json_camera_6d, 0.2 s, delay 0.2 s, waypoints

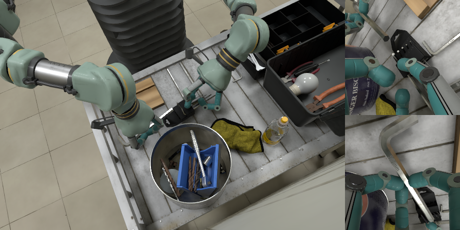R -71 52 653, 19 45 88, 31 -87 38, 4, tips 0 -7 133, 14 9 133, -6 2 133. L 48 -31 682, -58 67 46, -21 -67 71, 9, tips 0 0 147, 16 -10 108, -16 -9 108. Base. Camera 643, -12 -43 -90
{"right": {"position": [-0.071, 0.052, 0.653], "rotation": [-0.932, -0.198, 0.302, 0.308, -0.873, 0.378], "gripper": 0.004, "thumb": [0.000, -0.007, 0.133], "index": [0.014, 0.009, 0.133], "middle": [-0.006, 0.002, 0.133]}, "left": {"position": [0.048, -0.031, 0.682], "rotation": [-0.787, -0.314, -0.532, -0.214, -0.670, 0.711], "gripper": 0.009, "thumb": [0.000, 0.000, 0.147], "index": [0.016, -0.010, 0.108], "middle": [-0.016, -0.009, 0.108]}, "base": [0.000, 0.000, 0.000]}

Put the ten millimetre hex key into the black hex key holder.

{"right": {"position": [-0.090, 0.076, 0.658], "rotation": [-0.881, -0.310, 0.357, 0.431, -0.838, 0.336], "gripper": 0.008, "thumb": [0.000, 0.009, 0.119], "index": [-0.007, -0.004, 0.114], "middle": [0.015, -0.008, 0.112]}, "left": {"position": [0.048, -0.027, 0.694], "rotation": [-0.787, -0.313, -0.532, -0.220, -0.664, 0.715], "gripper": 0.009, "thumb": [0.000, 0.000, 0.147], "index": [0.016, -0.010, 0.108], "middle": [-0.016, -0.010, 0.108]}, "base": [0.000, 0.000, 0.000]}
